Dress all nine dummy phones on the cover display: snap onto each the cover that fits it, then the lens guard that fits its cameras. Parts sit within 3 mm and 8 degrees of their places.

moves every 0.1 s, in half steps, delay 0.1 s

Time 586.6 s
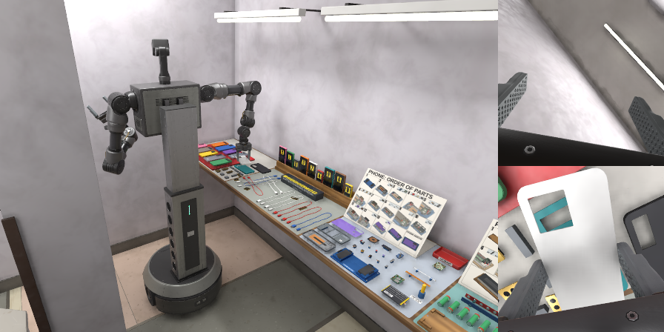C523 R492723790501600500596499529074e506595810 L272603717451417473587450498110e302689678

R486492571498556499500
R485496575498558499500
R485496575500560500500
R483498576500560500500
R480500576500562500500
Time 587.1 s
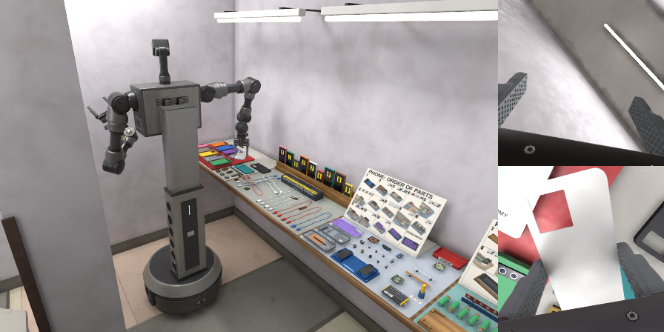C523 R487722810500600499597499476074e504590811 L272603718451417473587450498110e302689678

R480504576500562500500
R480506576501560498500
R482508573501558498500
R485510563500552500500
R489514545500540500500
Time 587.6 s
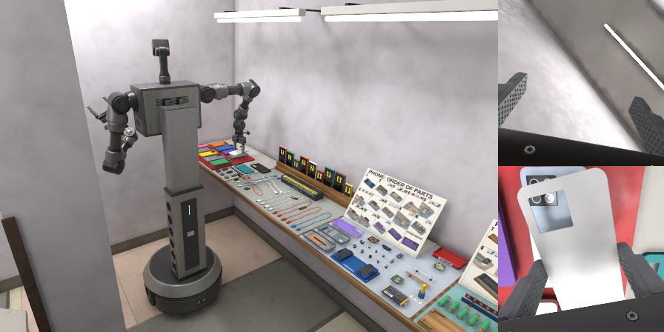C523 R482723830500600499570499428074e504596812 L272603718451417473587450498110e302689678

R493516526500526500500
R497510512503514499500
hold
R500500500500500500500
hold
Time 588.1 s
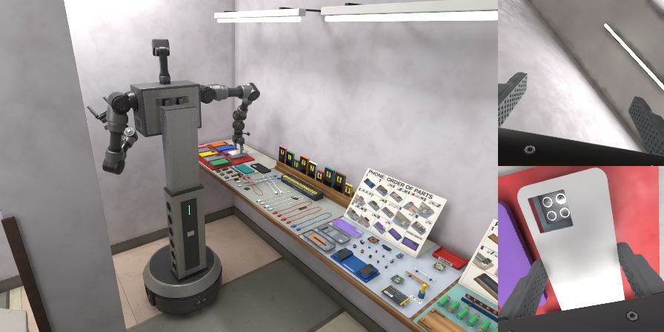C523 R481726835500600500556500417074e504602812 L272603718451417473587450498110e302689678

hold
R500510500
R501520498
R501524498
R501520498
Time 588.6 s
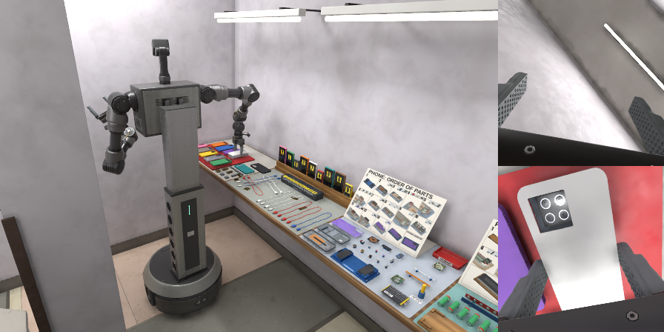C523 R481728835500600499556499417074e503604812 L272603718451417473587450498110e302689678

R500518500
R498520499
R500518500
R501516498
R501514498
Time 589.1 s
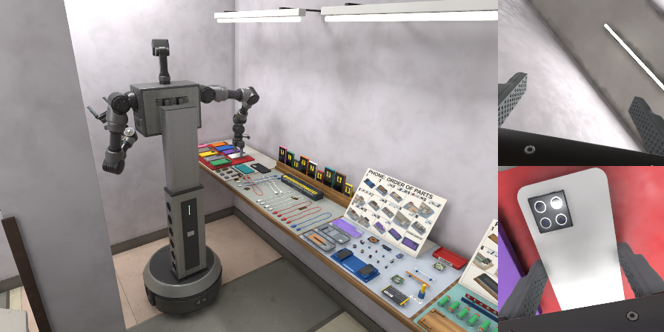C523 R481733835500600500557500417074e503609812 L272603717451417473587450498110e302689678

hold
R501508498
R501504498500500500514
R501502498500500500507
hold
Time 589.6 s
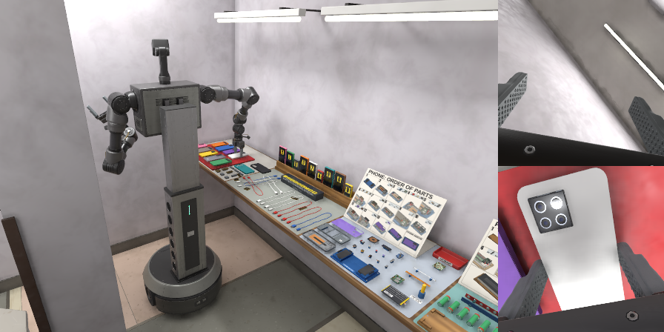C523 R481733835500600500557500418074e503609812 L272603718451417473587450498110e302689678

hold
hold
hold
R498474499
R502452497500496500500
R519448481500476500500
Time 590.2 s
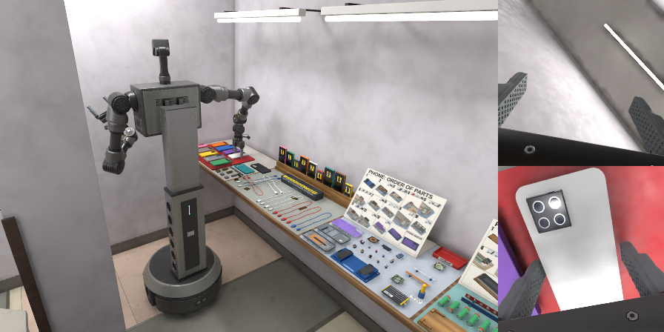C523 R481731835500600499557500418081e503607812 L272603718451417473587450498110e302689678

R536460459500454500516
R549474445500440500500
R554488441499434502500
R557496441499432502500e505472491
R557498441500432500500
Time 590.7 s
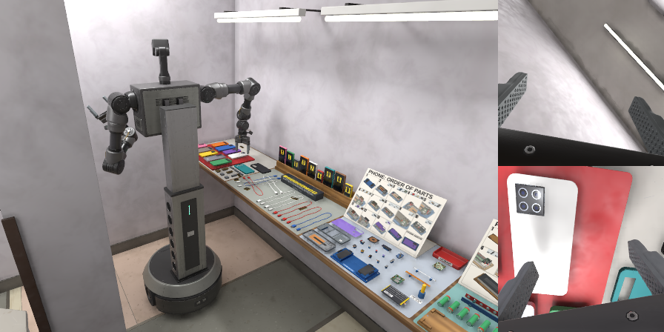C523 R491722824500600500585499447097e504592812 L272603717451417473587450498110e302689678

R557498441500430500500
R556500438500430500500
R557500441500432500500
R557500441500432500500
R553500443500436500500
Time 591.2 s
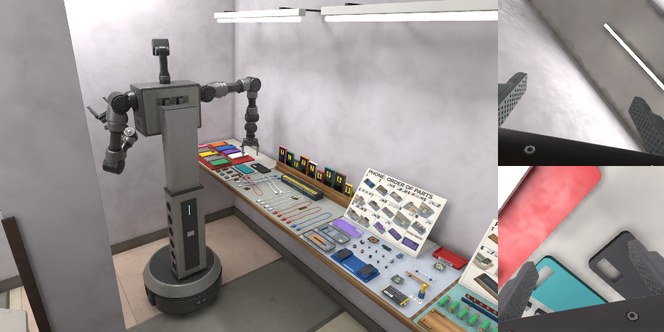C523 R506722808501600500600499509097e505589811 L272603717451417473587450498110e303689677

R545500448500442500500
R536500459500454500500
R525500473502468501500
R513500487500484500500
hold
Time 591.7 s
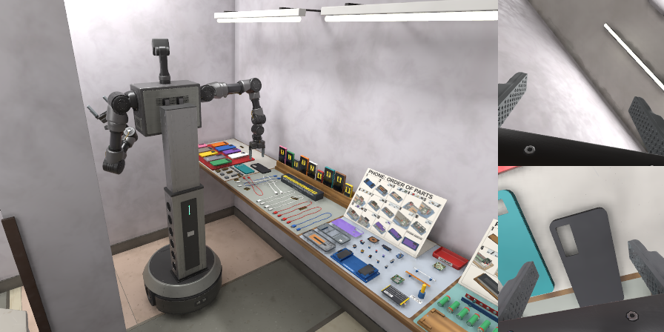C523 R518722797500600500584500554097e506591810 L272603717452417473587450498110e303689677

hold
R510508483
R523518465
R528536456
R528550461
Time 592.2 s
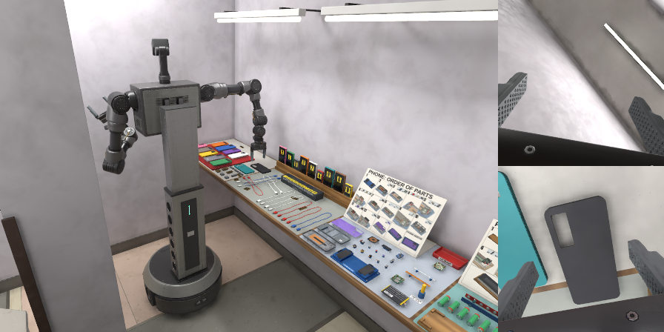C523 R521724792501600500583500555097e506594809 L272603718451417473587450498110e303689677

R518556474
R508554486
R502542497
R500528500
R500514500
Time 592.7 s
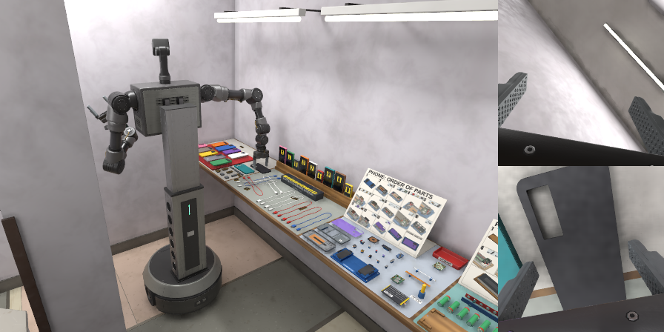C523 R525737786500600500583500555097e508609804 L272603718452417473587450498110e303689677

hold
hold
hold
R500498500500500500460
R500498500500500500460
R500500500500500500460
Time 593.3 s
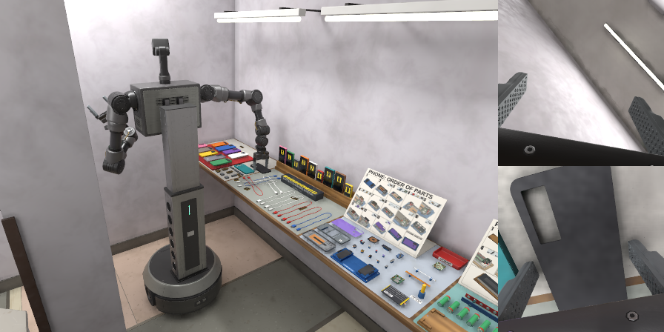C523 R525739787501600500583500555096e508610804 L272603718451417473587450498110e303689677

R498500499500500500460
R498500499500500500490
R500500500500500500490
R500486500500500500490
R500462500
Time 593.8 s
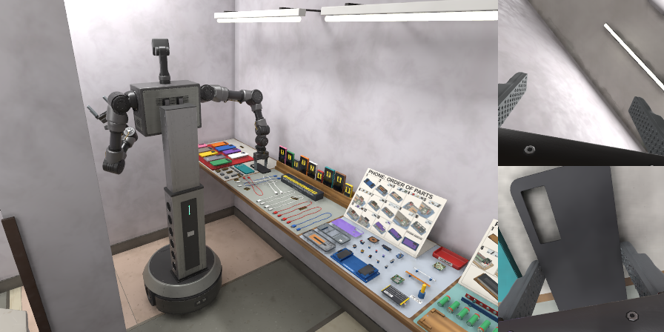C523 R525739786501600500583500555080e508610804 L272603718451417473587450498110e303689677

R487440506500512500500
R459424515500530500500
R425432527500546500500
R397458536500554500500
R385482541499556502500
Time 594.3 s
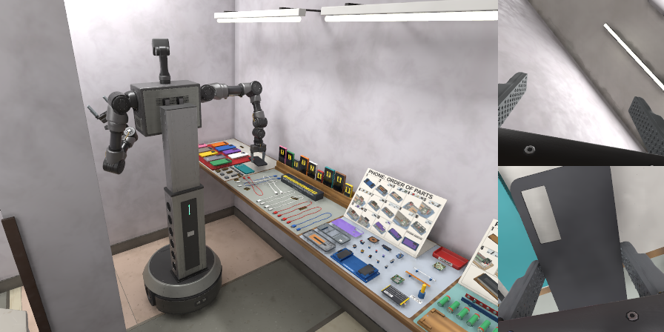C523 R517724790501600500593499538080e506595809 L272603717451417473587450498110e303689677

R383494544499556502500
R384498545499556502500
R387500544500554500500
R392500540500552500500
R397500536500548500500
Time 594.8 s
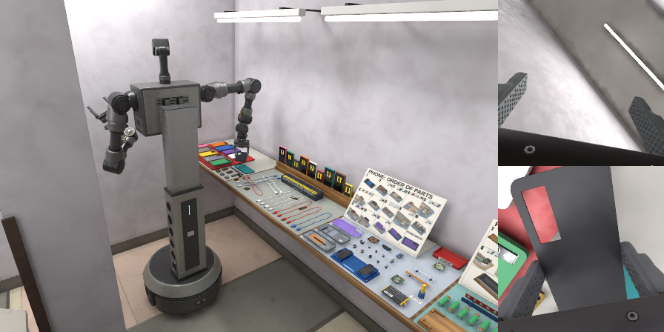C523 R485722801500600500599500487080e505591811 L272603718451417473587450498110e303689677

R400502535500548500500
R402502535500546500500
R406502532500546500500
R408502533500544500500
R405504534498544499500
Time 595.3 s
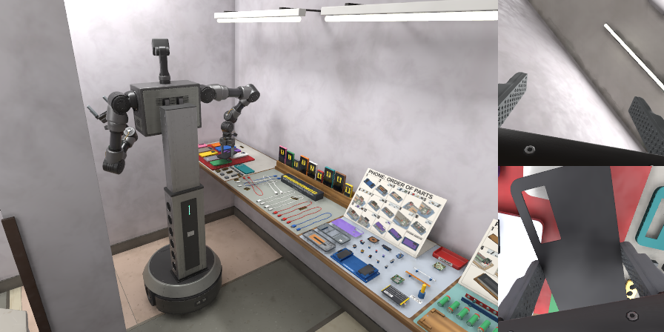C523 R458722810500600500584500446080e503606812 L272603718451417473587450498110e303689677

R409508534498544499500
R421514530500540500500
R444520520501530498500
R469518509501518498500
R487508502500508500500
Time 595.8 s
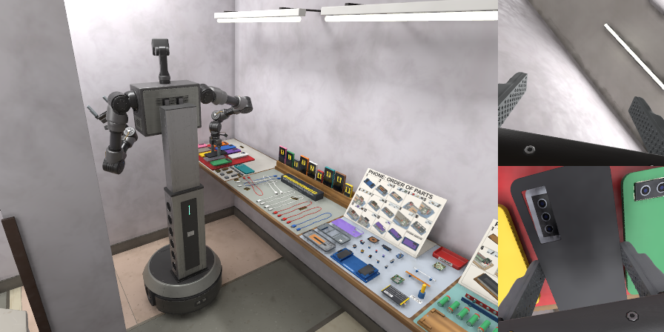C523 R437725818500600499559500419080e493628817 L272603718451417473587450498110e303689677

hold
hold
R500500500
R500506500
R502516501
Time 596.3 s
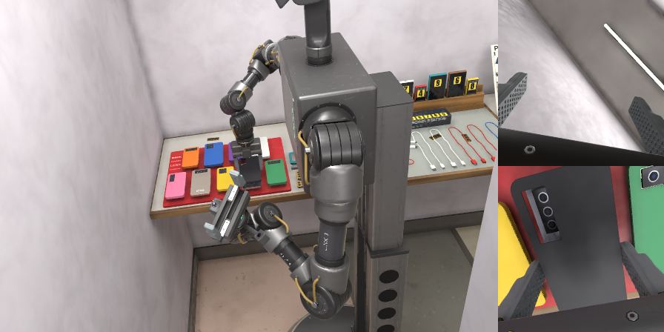C535 R467769627500600500600500504080e498674674 L467647435497417444547450572110e517732440

R500522502
R500522500
R500520498
R500520498
R500518500
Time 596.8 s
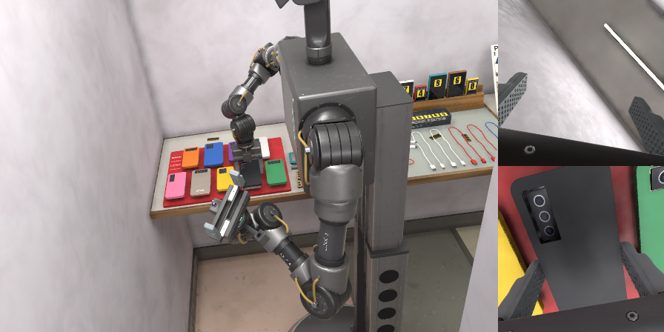C535 R467775627500600500600500504080e499677673 L467647435497417444547450572110e517732440

R500516500
R500514500
hold
R500510500
R500504500
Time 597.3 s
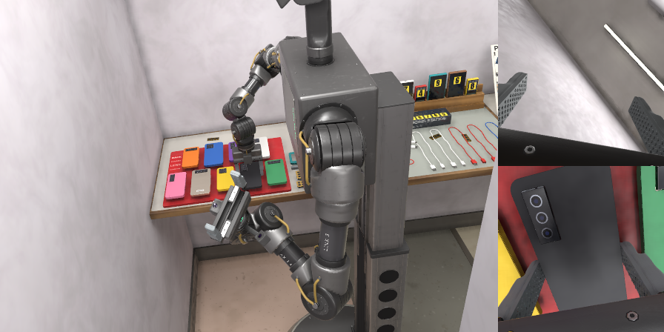C535 R467776627500600500600500504080e499678672 L467647434498417444548450572110e517732440

R500502500500500500514
R500502500500500500507
hold
hold
hold
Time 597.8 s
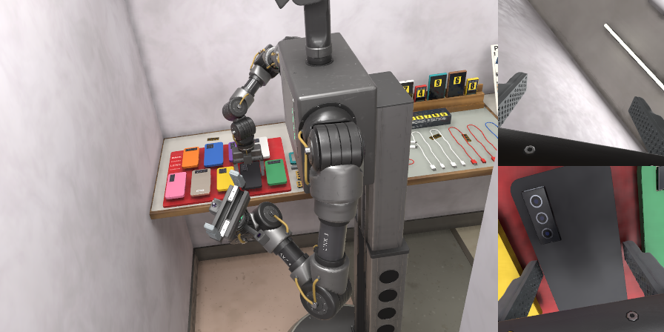C535 R467777627500600500600500504087e499678672 L467647435497417444547450572110e517732440

hold
R500474500
R504450504500496500500
R522448516500478500500
R543460527500456500510
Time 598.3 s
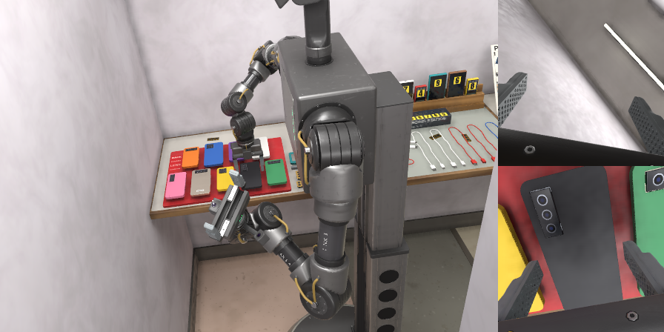C535 R468770628500600500600500507087e499674674 L466647435497417444547450572110e517732440

R557476535500446500500
R561486539500442500500
R561494539500442500500
R557496537500444500500
R557498535500444500500
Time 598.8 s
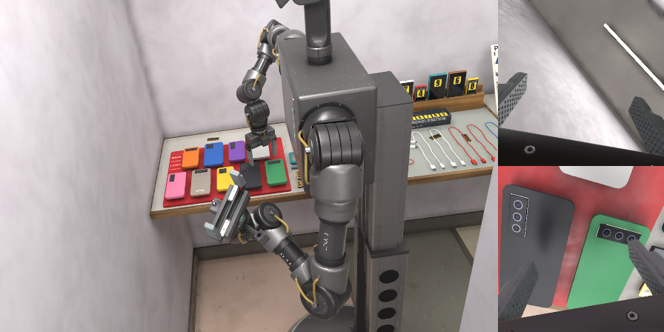C535 R483765637500600500584500555097e507657680 L467647435497417444547450573110e517732440

R559500535500444500500
R559500537500444500500
R559500539500444500500
R559502537500444500500
R559502537498444500500
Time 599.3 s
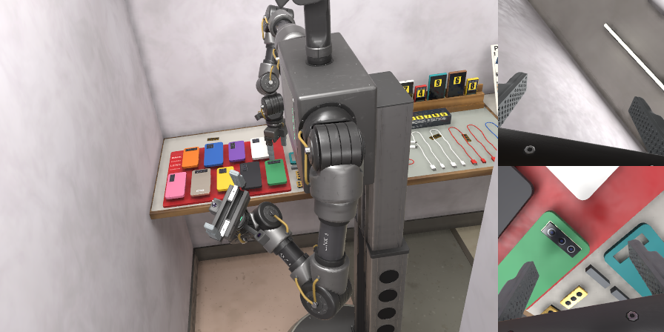C535 R499765648500600501546499589097e510643682 L467647435497417444547450573110e517732440

R559500537500444500500
R555498535500446500500
R545500527500458500500
R530500521500470500500
R514500510500484500500
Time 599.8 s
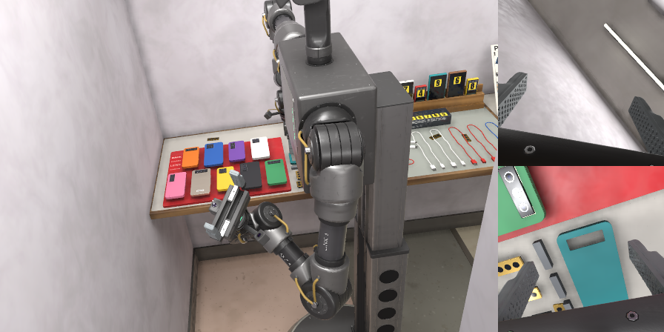C535 R512766657500600500502500600097e510637682 L467647435497417444547450573110e517732440

hold
R500500498
hold
R504502500
R520508500
R538518501
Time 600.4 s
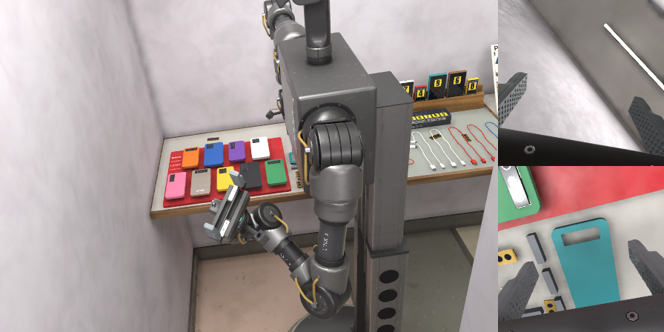C535 R514766658500600501497500600097e511636682 L467647435497417444547450572110e517732440

R548536501
R548550501
R532554499
R516552500
R504542500
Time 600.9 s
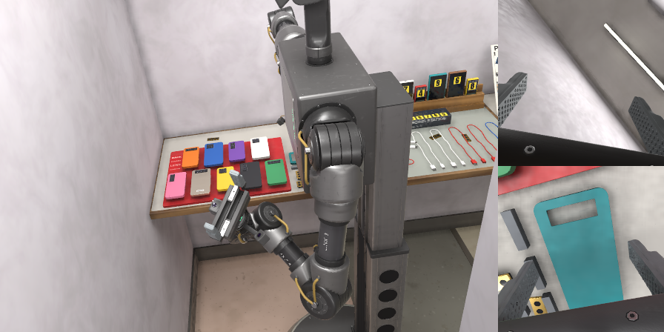C535 R524776658500600500497500600097e514647682 L467647435497417444547450572110e517732440

R500530500
R498514500
hold
hold
hold
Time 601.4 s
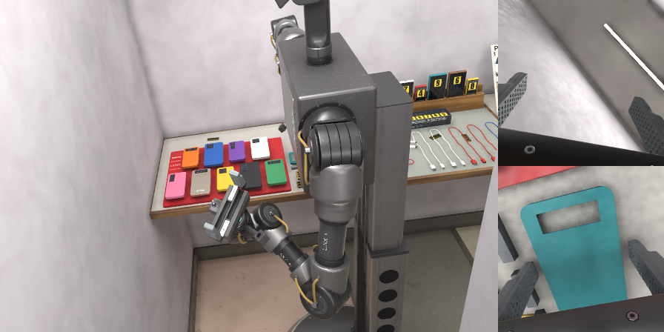C535 R525783658500600500497500600097e516653681 L467647435497417444547450572110e517732440

R502500498500500500460
R502500498500500500460
R500500500500500500460
R500500500500500500460
R500500500500500500490
R500500500500500500490
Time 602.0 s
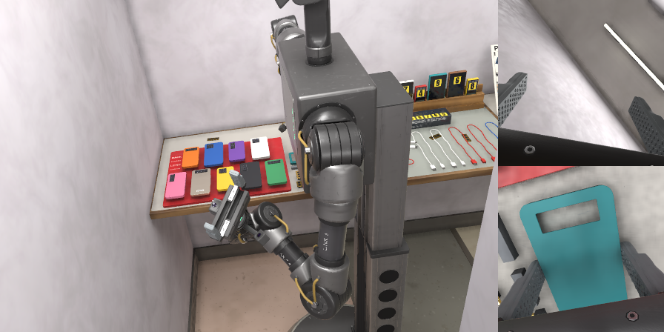C535 R525783658500600500497500600080e516654681 L467647435497417444547450572110e517732440

R500488500500500500490
R500466500
R490442498500508500500
R468426493500522500500
R440432483500534500500
R410456476500542500500
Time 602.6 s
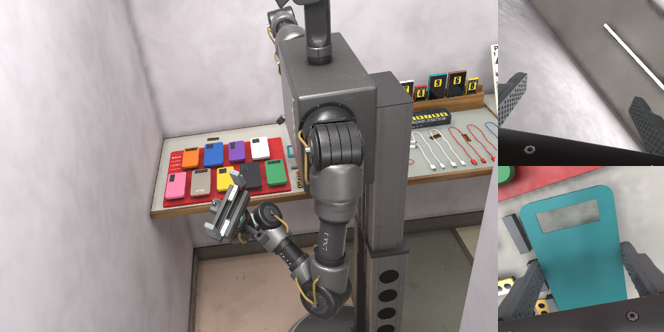C535 R522772657500600501505499600080e513643682 L467647435497417444547450572110e517732440

R389478472500544500500
R381492472500546500500
R381498470498548500500
R383500470500548498500
R383500470500546498500
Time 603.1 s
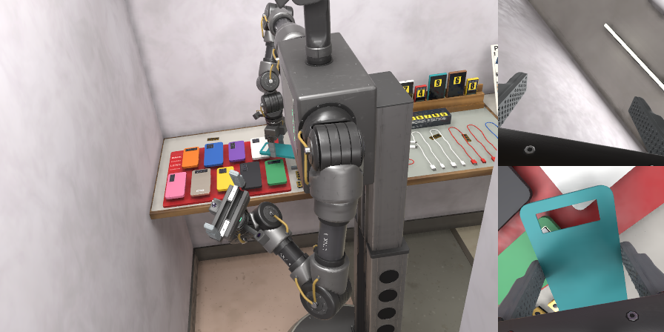C535 R494765650500600500545500590080e510642682 L467647435497417444547450572110e517732440

R381500470502546500500
R381500468502548500500e456592479
R381502468500548500500e441588471
R381502470500546500500e431580463
R383502470500546498500e423574455
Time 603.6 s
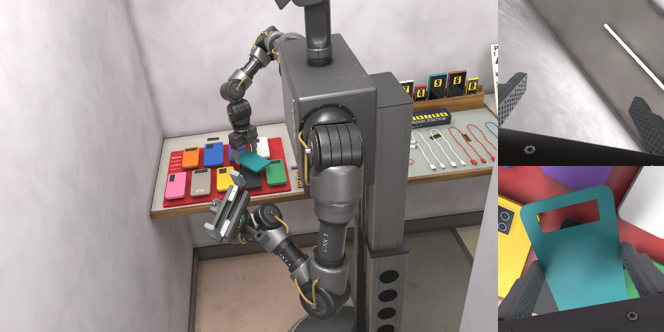C535 R462765641500600500579500562080e501665677 L467647435497417444547450572110e516733440

R381502468500546500500e409550452
R383504468502548500500e399524450
R387504470502546500500e399506450
R399508474502540500500e411504450
R420514479500532502500e431502457
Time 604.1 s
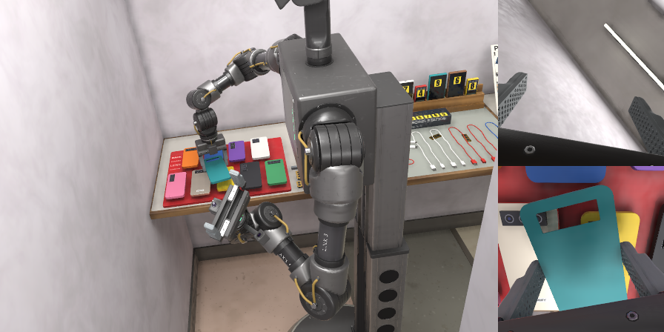C535 R431766633501600499597499523080e477676665 L467647435497417444547450572110e517733440

R448520487500524502500e453504467
R472518493500516502500
hold
hold
hold
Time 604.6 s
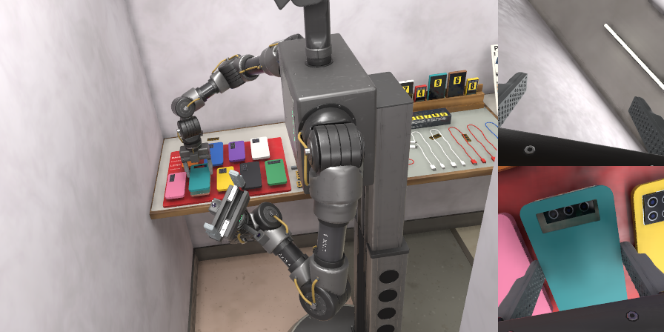C535 R417770629500600499600500504080e466677657 L466647435497417444547450572110e516733440

R500500500
R498506502
R496514502
R498520502
R500520502
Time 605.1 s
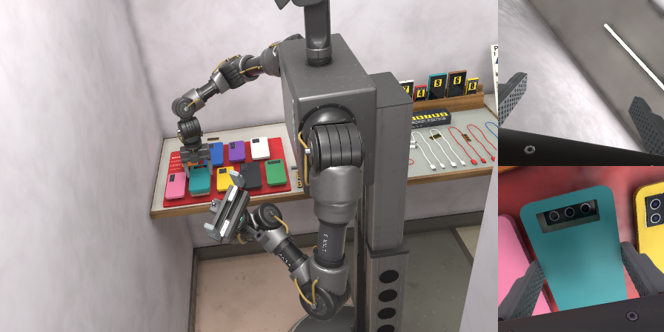C535 R417771629500600499600500504080e466677657 L467647435497417444547450572110e516733440

R500518500
R498518500
R500518500
R498518502
R498514502
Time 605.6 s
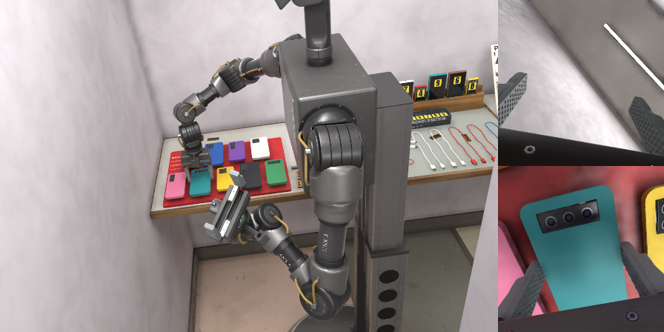C535 R417776630500600499600500504080e465680655 L467647435497417444547450572110e516733440

R498514502
R498510502
R498504502
R498502502500500500514
R498500502500500500507
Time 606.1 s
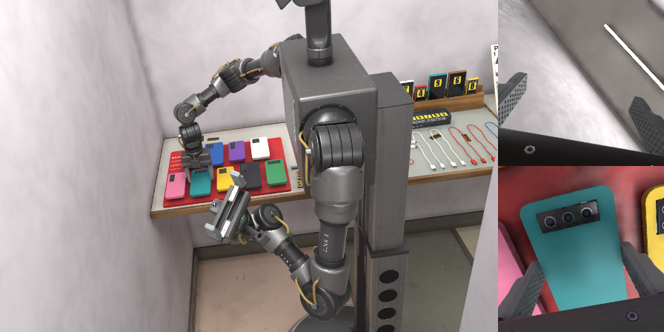C535 R417777630501600500600499504080e465680655 L467647435497417444547450572110e517733440

hold
hold
hold
hold
R500500500
hold
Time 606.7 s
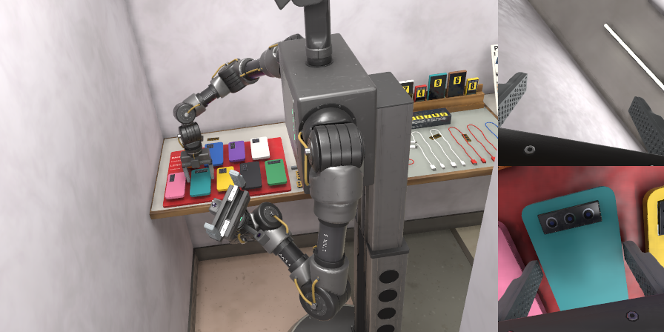C535 R417777630501600500600499504087e465680655 L467647435497417444547450572110e516733440

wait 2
R500478500
R506456500
R536448501
R572454505500502500477
R602470508
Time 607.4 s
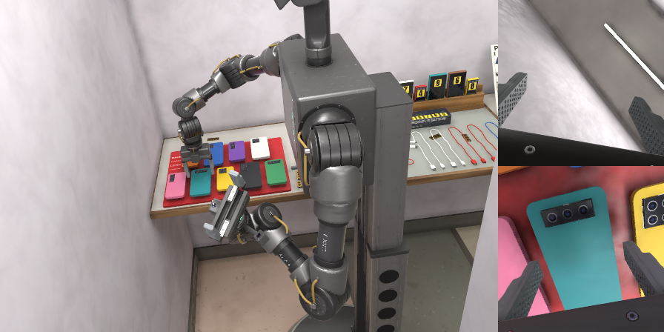C535 R419769630500600500600500504087e468676659 L466647435497417444547450572110e516733440

R618486508500504500500
R622496506
R624500506498504498500
R624500506
R622500506500504498500
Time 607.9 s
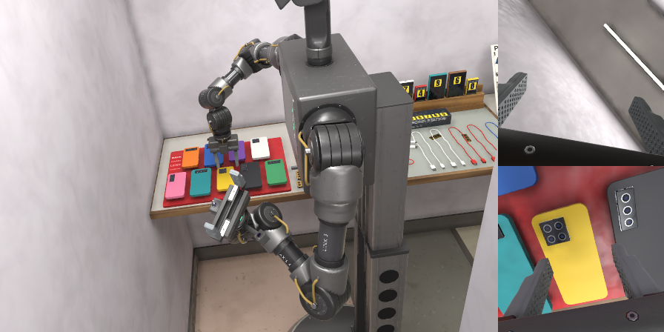C535 R449765632500600500600500501064e487669672 L467647435497417444547450573110e516733440

R624500506
R622502506498502500500
R624500504498504500500
R622500504
R616500504500502500500
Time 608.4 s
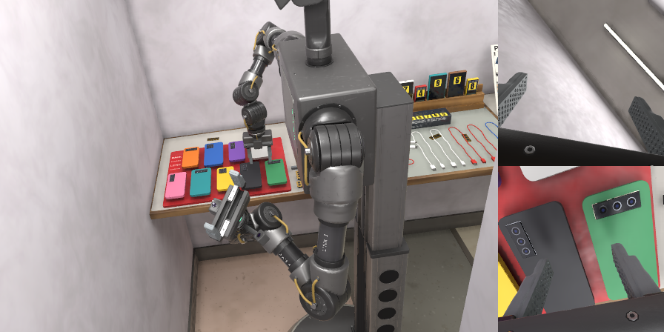C535 R482765634500600500600500497064e504657680 L467647435497417444547450573110e516733440

R610500506500502500500
R600500506498504500500
R594500504
R592500504500502500500
R592500504500502500500
